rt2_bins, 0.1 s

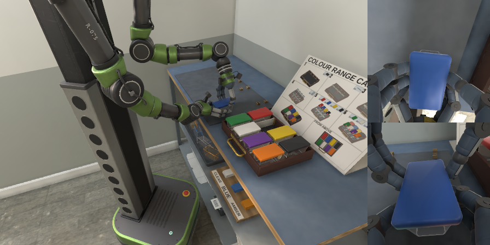R 351 261 35, 70 62 -35, 67 -75 0, 38, tips 0 -29 145, 12 27 146, -12 25 146. L 366 275 72, 0 0 -100, 68 -73 0, 50, tips 0 33 145, 12 -33 147, -12 -33 147. Base. Camera 513 -628 643, -31 73 -60, 94 33 -9

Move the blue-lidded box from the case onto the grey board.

0 128 128 128 128 128 128 209 128 128 128 128 128 128 128 128 128 128 128 130 128 128 128 184 128 128 128 128 128 128 128 128 128 128 128 128
